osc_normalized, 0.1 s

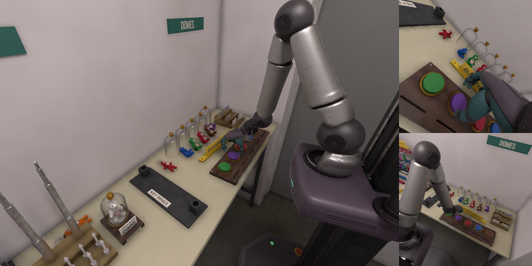R 388 -175 926, -2 -12 -99, 99 -17 0, 63, tips 15 8 124, 24 86 125, 6 86 125, -10 40 66, -21 39 59. Base. Camera 288 580 1499, 28 -79 -54, -94 -33 0

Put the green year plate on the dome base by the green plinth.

[0.000, 0.000, 0.000, 0.000, 0.000, 0.000, -0.33, 0.000, 0.000, 0.000, 0.000, 0.000, 0.000, 0.000, 0.000, 0.000, 0.000, 0.000, 0.000, 0.000, 0.000, 0.000, -0.008, -0.109, -0.085]
